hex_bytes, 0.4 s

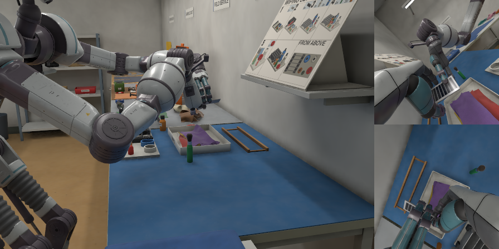R 27 274 1432, 5 44 90, 19 88 -44, 0, tips 22 47 153, 30 66 154, 6 66 154. L 70 273 1461, 21 88 -43, -5 45 89, 64, tips 21 -16 154, 29 -100 155, 6 -100 154. Base. Camera 455, 0 25 97, 100 2 0

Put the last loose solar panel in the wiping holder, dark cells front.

7FC8007E78037F37FBFFF8008008008008008008008008007D280A6F580080080075C800800800800800800800800800800800800
